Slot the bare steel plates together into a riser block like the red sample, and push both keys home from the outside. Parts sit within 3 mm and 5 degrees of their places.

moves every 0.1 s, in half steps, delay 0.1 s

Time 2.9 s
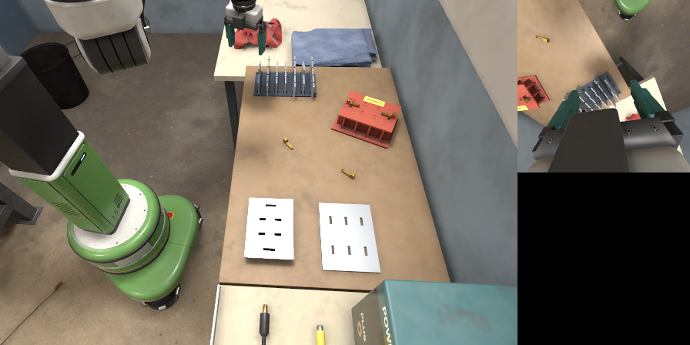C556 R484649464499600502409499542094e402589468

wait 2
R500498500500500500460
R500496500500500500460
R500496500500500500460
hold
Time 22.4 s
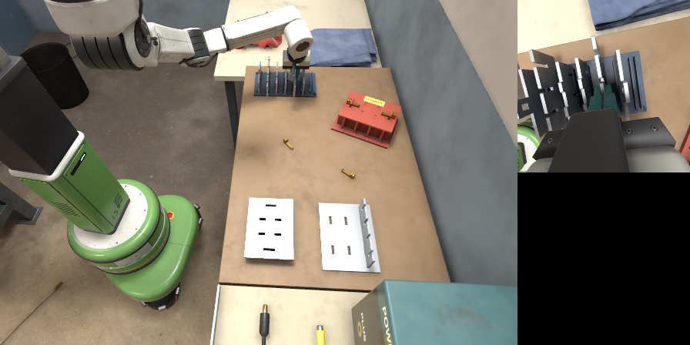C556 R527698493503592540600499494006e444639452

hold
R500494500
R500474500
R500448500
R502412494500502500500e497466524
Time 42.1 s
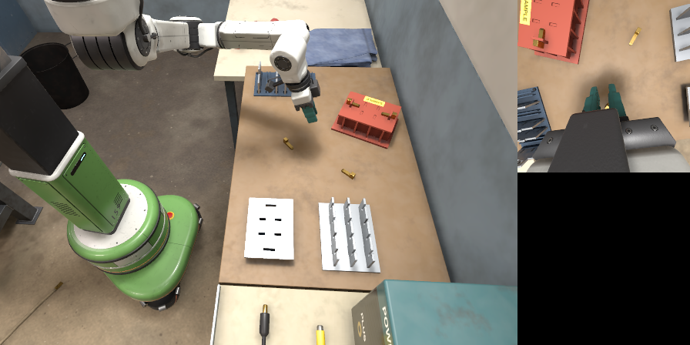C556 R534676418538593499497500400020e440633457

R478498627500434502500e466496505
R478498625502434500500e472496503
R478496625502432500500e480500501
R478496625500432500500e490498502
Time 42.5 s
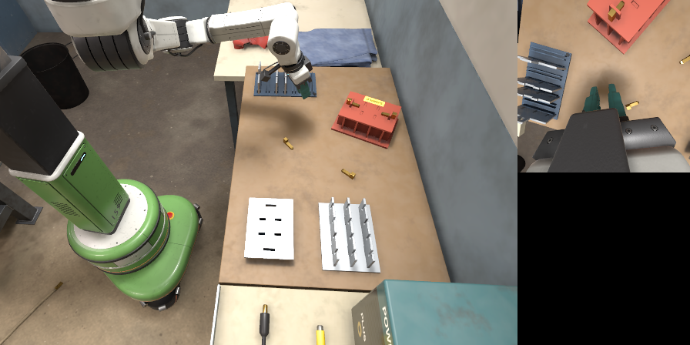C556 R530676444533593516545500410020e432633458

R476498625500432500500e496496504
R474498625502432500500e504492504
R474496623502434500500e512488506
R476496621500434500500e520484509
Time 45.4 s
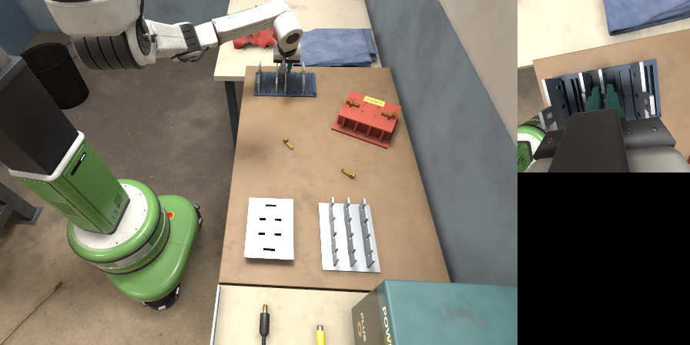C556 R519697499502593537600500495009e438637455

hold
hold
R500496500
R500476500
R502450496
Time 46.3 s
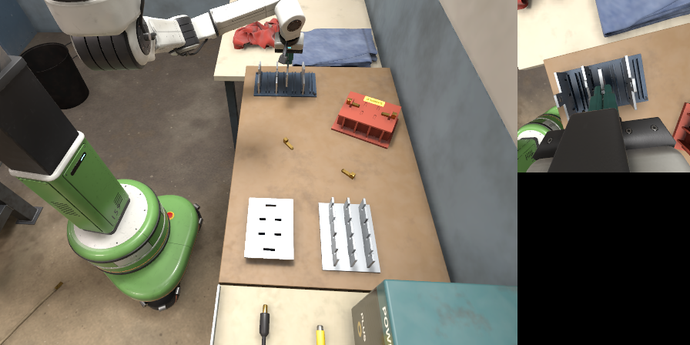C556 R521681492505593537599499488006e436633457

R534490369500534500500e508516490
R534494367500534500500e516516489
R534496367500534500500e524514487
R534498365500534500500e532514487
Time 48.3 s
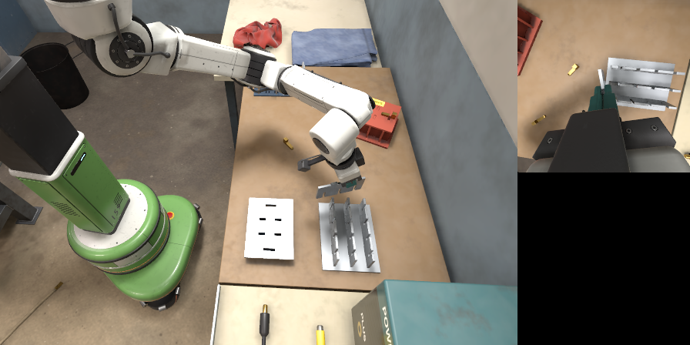C556 R555678353537593508520500402006e492636423

R528500379500532500500e555482420
R525502395500528500500e542484429
R516510430498520500500e523492453
R509518464498510500500
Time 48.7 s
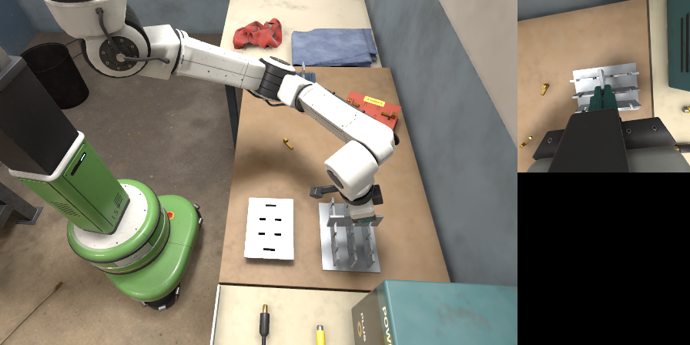C556 R560678329537593500498501400006e504632406

R504514490
hold
hold
hold
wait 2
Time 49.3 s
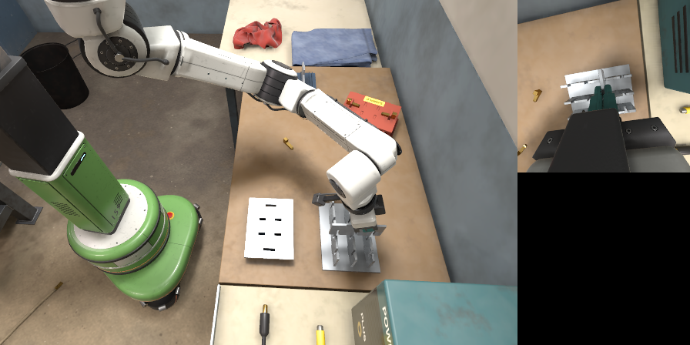C556 R561681326538593498496500400006e504633403

R498496502
hold
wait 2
R498510500502502500500
R498524500
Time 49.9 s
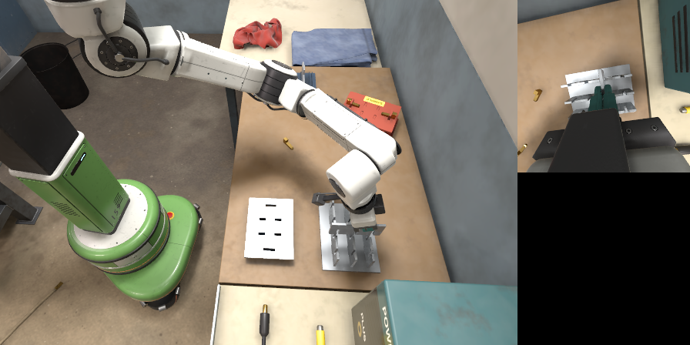C556 R561681326538593498496500400006e504633403

R498540500
R500548502
R500550502
R500546500
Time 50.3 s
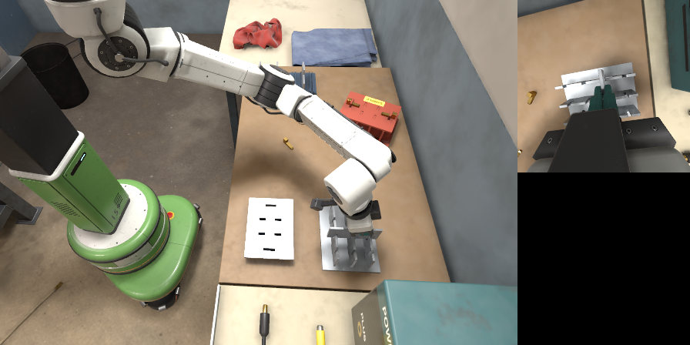C556 R561689327538593499495501400006e502636402

R498534500
R498520500e498504500
R500508500e500498502
hold
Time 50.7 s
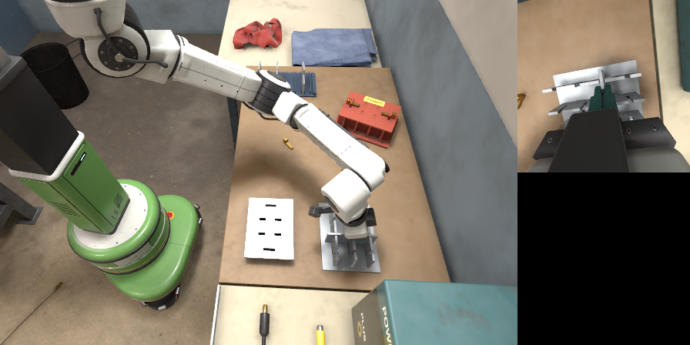C556 R561696326538593499495501400006e500639401

hold
hold
R500498500
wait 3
R500500500500500500514
hold
hold
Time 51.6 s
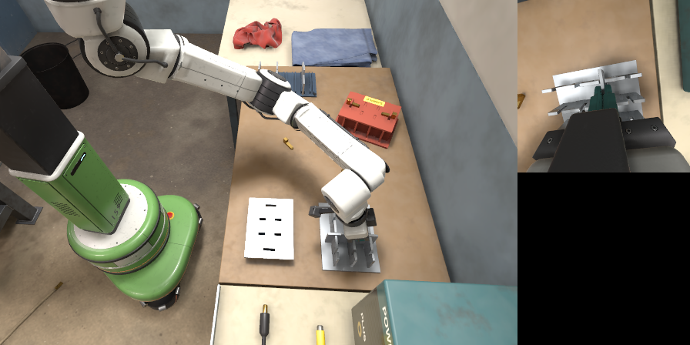C556 R561696326538593499495501400006e501639401

hold
hold
hold
R498490500
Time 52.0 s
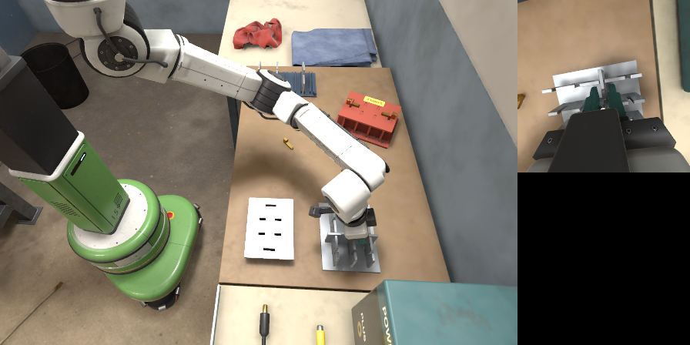C556 R561697326538593499495501400020e501639401

R498472500
R500446504
R498414514500496500500
R489404536500490502500e511464534
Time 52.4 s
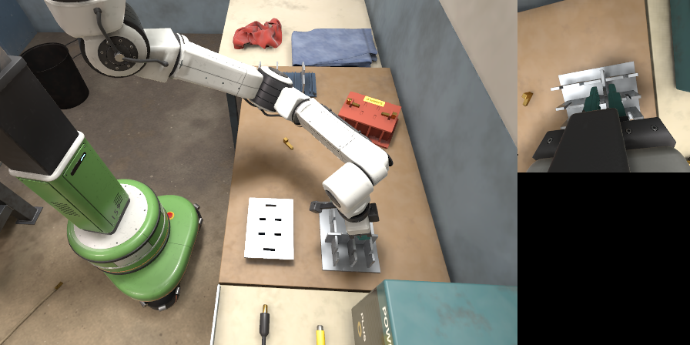C556 R561689327538593499495501400020e502637402

R480422575500480500500e492476560
R471454607500474500500e468496579
R464480625500468500500e447512584
R462494629500466502500e437516582
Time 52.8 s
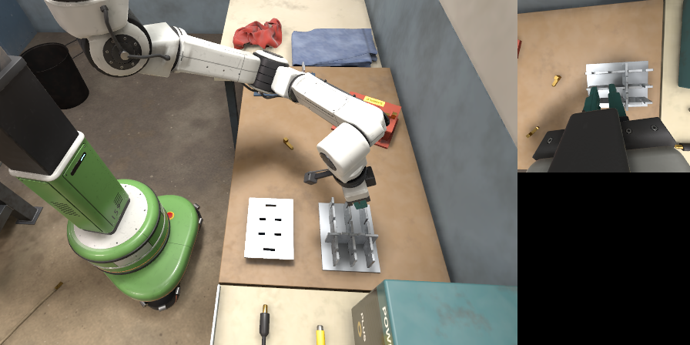C556 R556674344538592504510500400020e500633414

R462500631500466502500e429516580
R462502633500466502500e426514576
R462502631500466500500e422512570
R462502631502464500500e420510564
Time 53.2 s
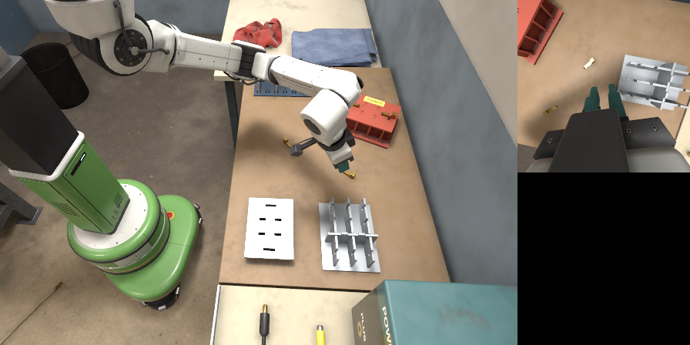C556 R548674371535593512534500406020e486636431

R462500631502464500500e418506557
R462500631500466502500e416504553
R462500629500466502500e416502547
R462500629500466500500e419500541
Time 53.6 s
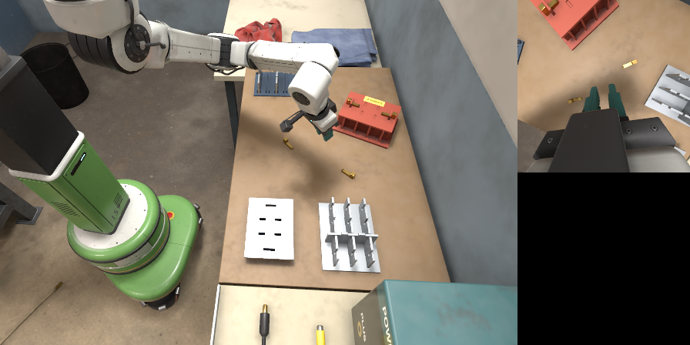C556 R541674399531593521556500417020e468638444

R462500629500466500500e419498535
R462500629500466500500e423496530
R462498629502466500500e427492526
R462498629502466500500e433492522
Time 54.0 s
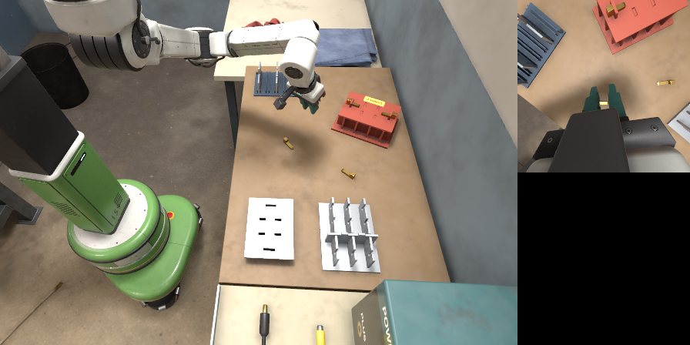C556 R533674426525593528575499434020e451638452

R462498629500468500500e437490518
R462498629500468502500
R460498629500466500500
R460500627500466500500
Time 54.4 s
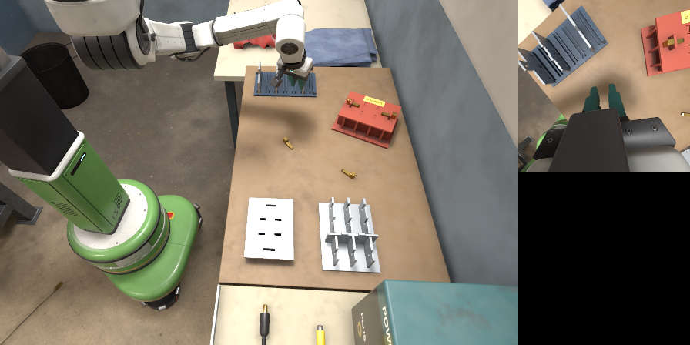C556 R525674453517593533588500453020e437636456

R460498627502466500500e468484511
R462498627502466500500e476478513
R462502627500466500500e484480513
R462516621500468500500e490488508
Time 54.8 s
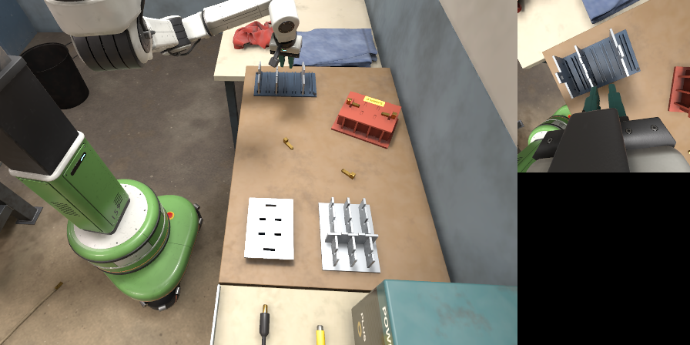C556 R517674480509593536597500476020e430633458

R469548603502472500500e496504498
R478574575502480500500e502518488
R489586538500490500500e505528482
R498578510e505528482
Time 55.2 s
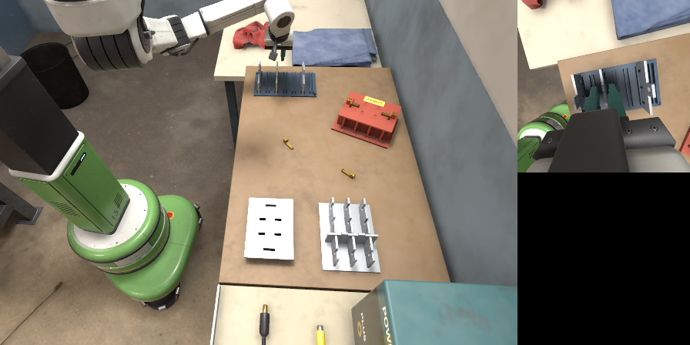C556 R511685500502593537600500495020e429633458

R500560498
R502538498
hold
R500504498
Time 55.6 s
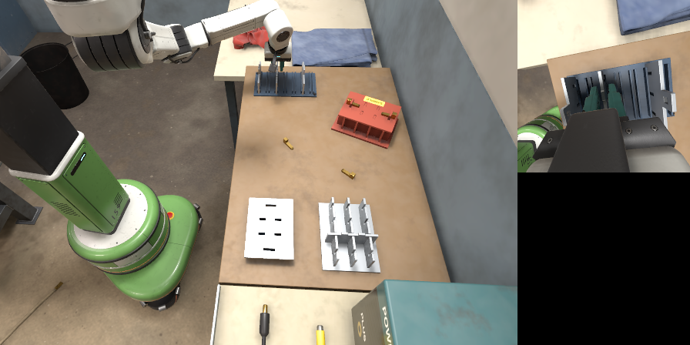C556 R511696500502593537600500495020e430638455

hold
hold
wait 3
R500500498
hold
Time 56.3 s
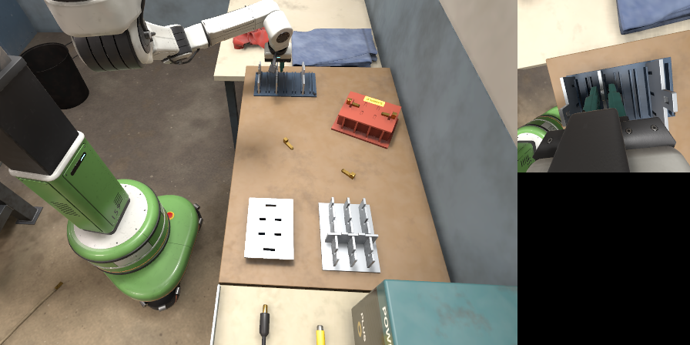C556 R511696500502593537600500495020e430638454

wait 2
R498500500
R498502498500500500480
R498502498
hold
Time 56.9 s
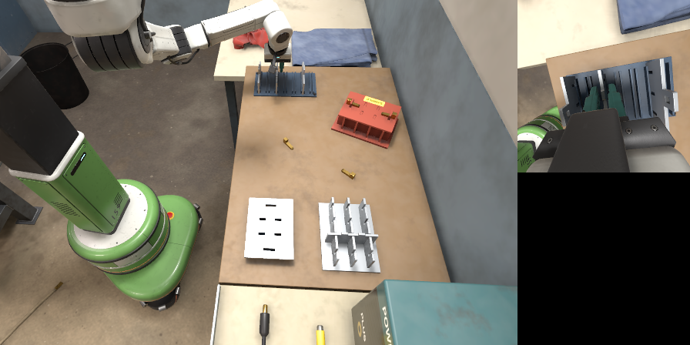C556 R511697500502593537600500495020e430638454

hold
hold
hold
hold
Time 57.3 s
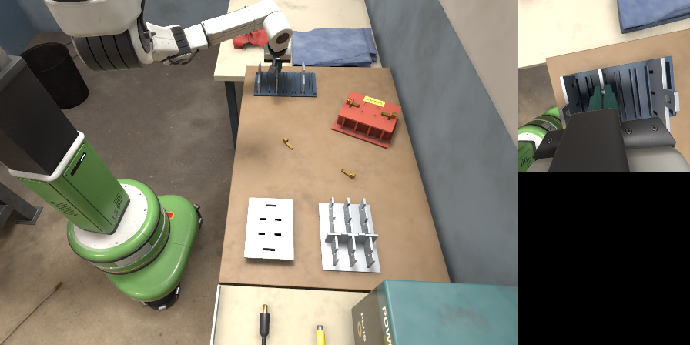C556 R511697500502593537600500495006e430638454

hold
R500496500
R500478500
R500452496
R507424480500504498500
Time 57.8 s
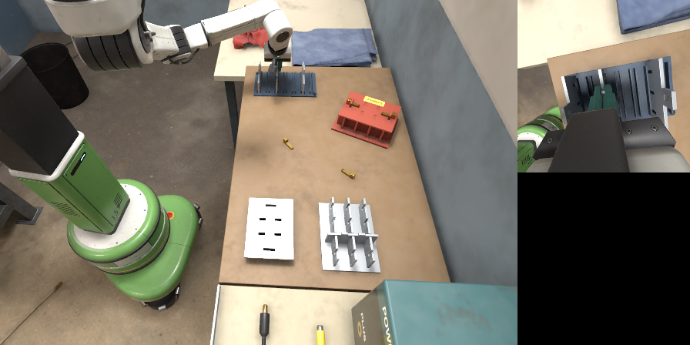C556 R511694500502593537600500495006e430638454

R513414456500512500500e491474518
R526434421500522500500e498482512
R535464393500530500500e504500500
R542486377500534500500e512512492
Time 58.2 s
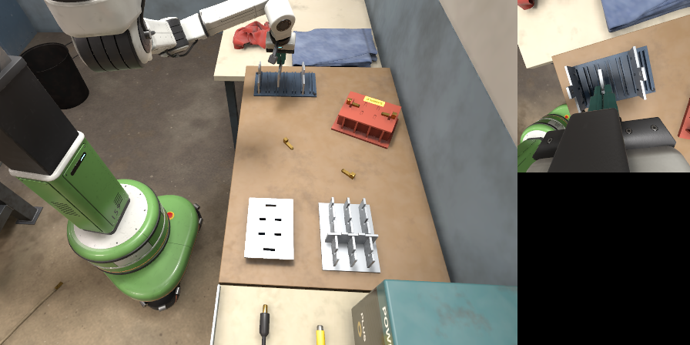C556 R515680488507593537599499483006e428634457

R542494375500534500500e518514491
R542498373500536500500e526512491
R540498373500536500500e534512489
R540496375498534500500e542510489
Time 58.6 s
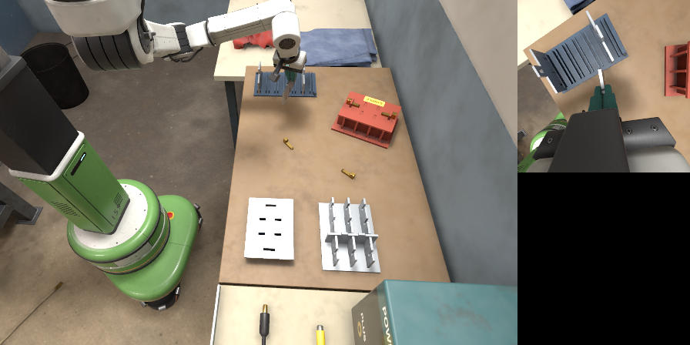C556 R523679462516592535591500459006e432637455

R540496375498534500500e550508490
R540496373500536500500e556506488
R540498373500536500500e563506484
R542496375500534500500e569504480
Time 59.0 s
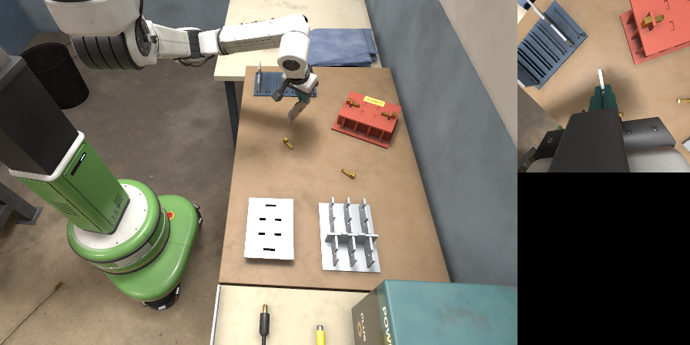C556 R531679435524592530578500437006e441639453

R540496375500534500500e573504476
R540496373500536500500e577502472
R538498373498536502500e579500468
R538496373498536500500e581498463
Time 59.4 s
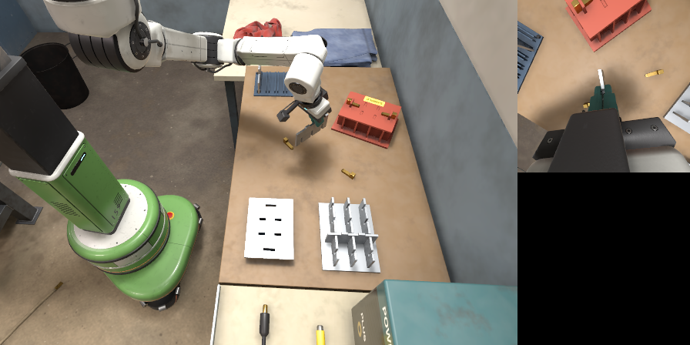C556 R540678409531592523559500420006e457639448

R540496375500534500500e581496457
R540496375500534500500e584494451
R540496373500534500500e582492445
R538496373500536500500e580490440
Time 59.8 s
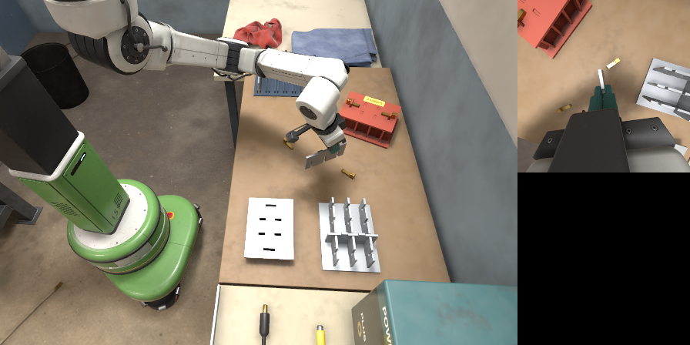C556 R548678382535593515538501407006e474639439

R538496373500536500500e576488436
R538496373498536500500e572486432
R536496375498534500500e568482428
R534498387500530498500e558482432
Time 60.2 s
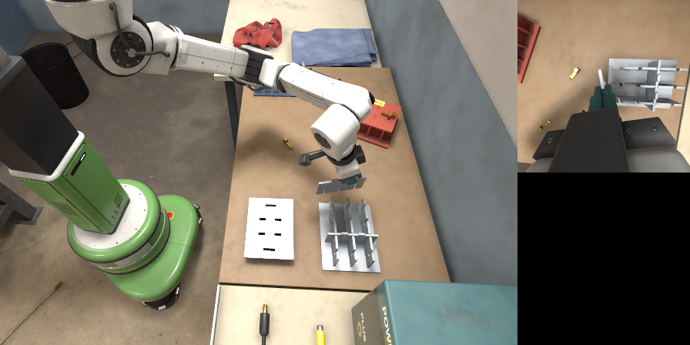C556 R556678355537593505513500401006e491636425

R529504405500526498500e546486439
R520512439500518500500
R511516470498510500500
R504512490
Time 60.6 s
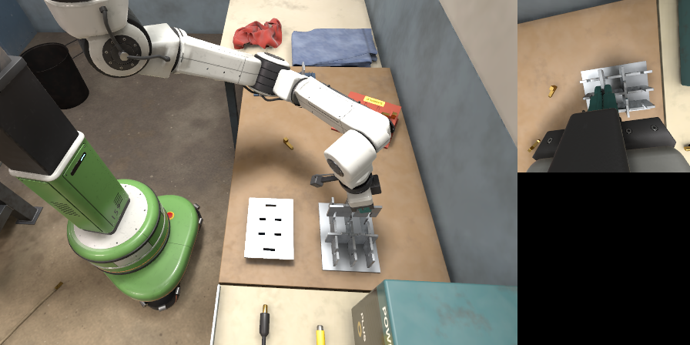C556 R561680338538593499496501400006e500633412

hold
hold
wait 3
R498510502500502502500
R498524504
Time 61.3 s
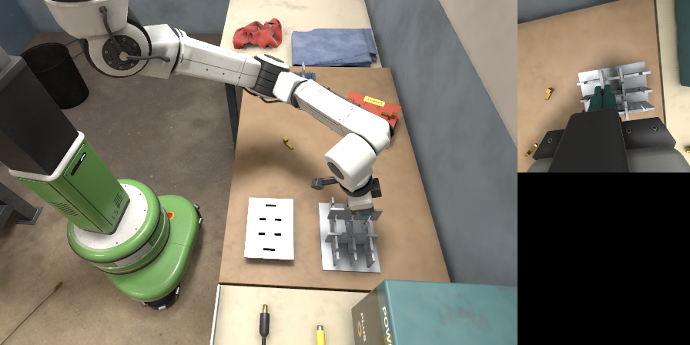C556 R562681337538593498495500400006e500634411

R498538502
R498546500
R498548500
R498544502
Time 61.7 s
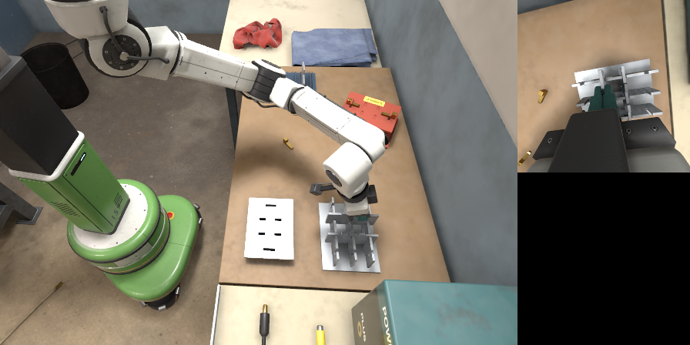C556 R561690337537593498495500400006e498638411

R498532502
R500520500e498502498
R500508500
hold
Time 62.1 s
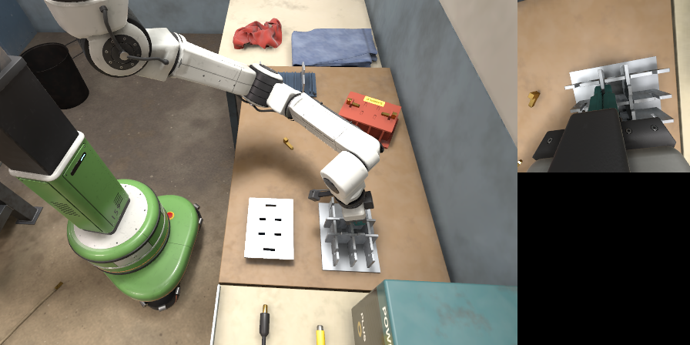C556 R561696337537593498495500400006e496641410

hold
R500498500
hold
hold
hold
R500500500500500500514
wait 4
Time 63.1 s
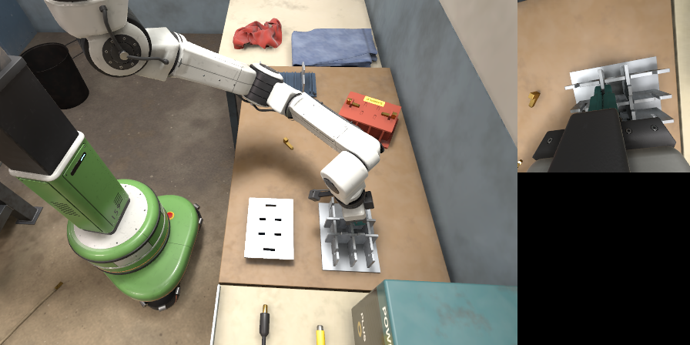C556 R561696337537593498495500400008e496640410

hold
R498492500
R498474500
R498448504
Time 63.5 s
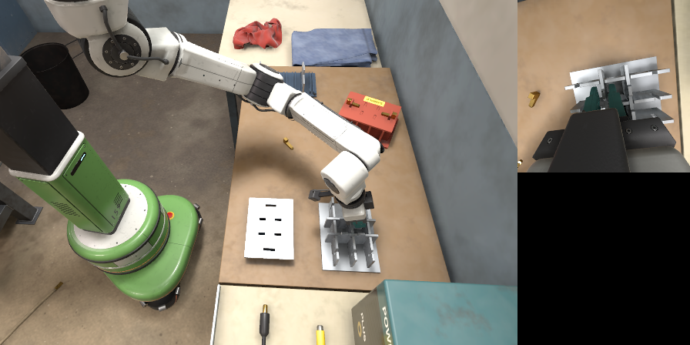C556 R561696337537593498495500400020e496640410

R498418510500498500500
R497412534502490500500e513464528
R490440576502478500500e488480550
R482474614500468500500e460500567
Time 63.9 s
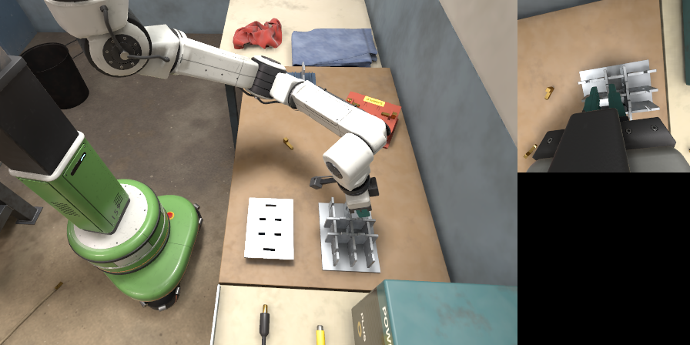C556 R561682341538593499497500400020e498635413

R480490629500462500500e444510572
R480492629500462500500e442508568
R480492629502462500500e440506562
R478492631502462500500e440504558
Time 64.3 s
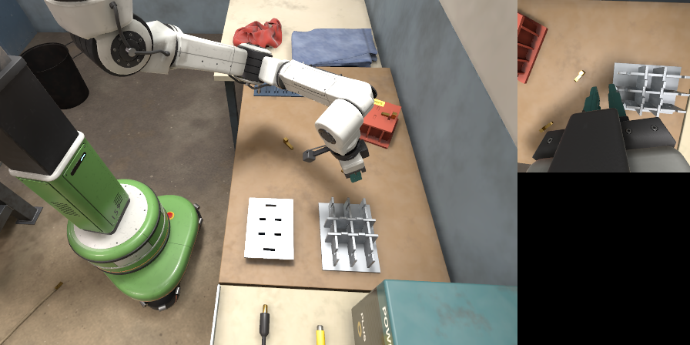C556 R557677366537593508522500403020e488636428

R478492629502462500500e440502554
R478492627502462500500e440500548
R480492629502462500500e441498544
R480492629500464500500e443498540
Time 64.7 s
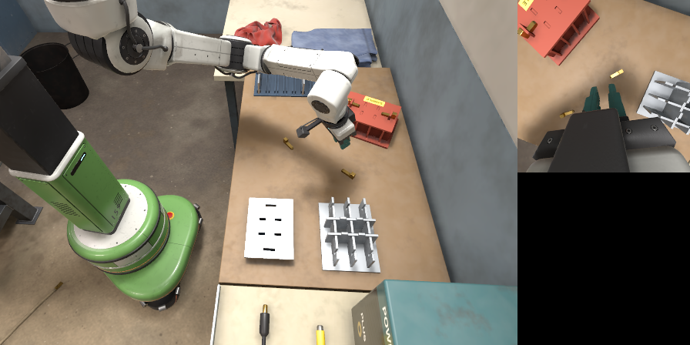C556 R553676393533592519548501412020e475637440

R478492629500462500500e445496536
R478490629502462500500e449492532
R478490629502462500500e453492529
R478490627502464498500e457492527
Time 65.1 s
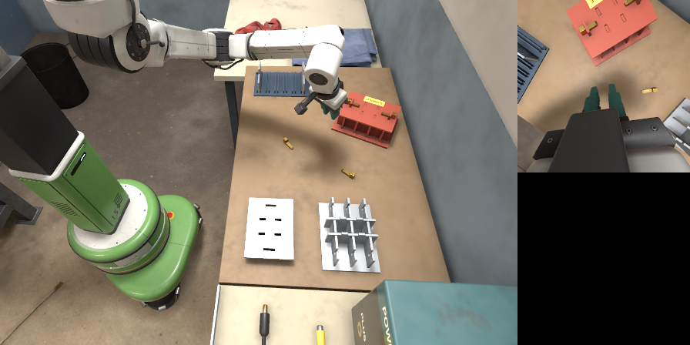C556 R549674420527592528570501429020e463636448

R478492627502464498500e461490525
R478490627502462500500e467486521
R476492627500462500500e473484519
R476490625500464500500e477482517
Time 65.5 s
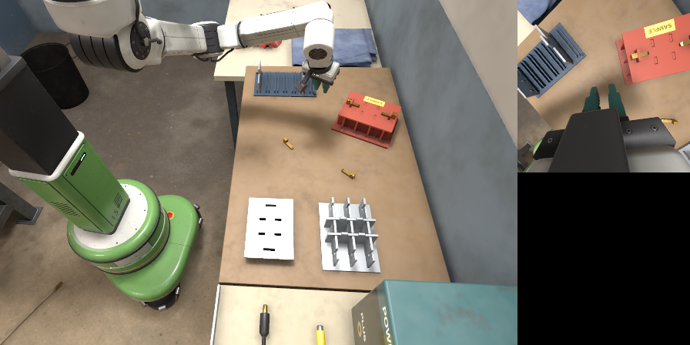C556 R544673447519592535587501450020e455634453

R476492627502464500500e484482515
R478490625502462498500e492478516
R476492625502462498500e498476516
R478506615502466500500e504482510
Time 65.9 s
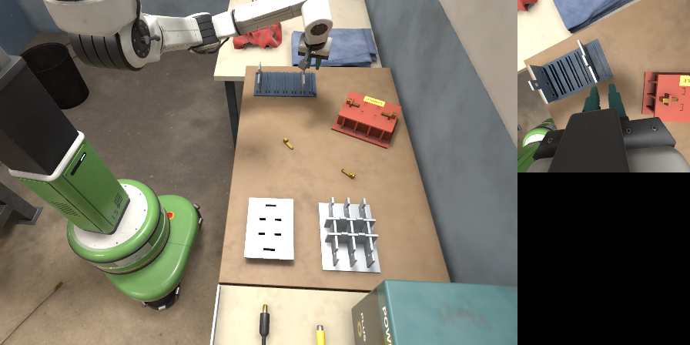C556 R540671474509592539597501475020e452630456

R483546586502476500500e506502498
R490578552502484500500e504520486
R495588522e503530480
R500578504e503530480
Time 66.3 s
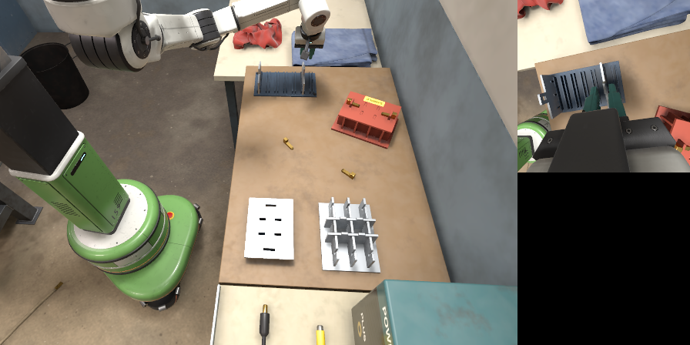C556 R536679493502591540600501494020e453629456

R502558496e500522486
R502534496
R500514498
R500504498
